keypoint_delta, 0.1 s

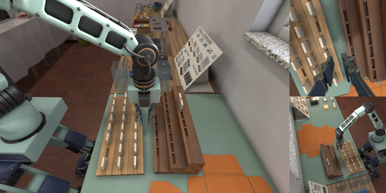R -6 431 322, 1 100 0, 100 -1 1, 22. Base. Camera 580, -1 69 73, 100 2 0

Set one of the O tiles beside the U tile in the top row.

R461520475499500499499500500 B500500500
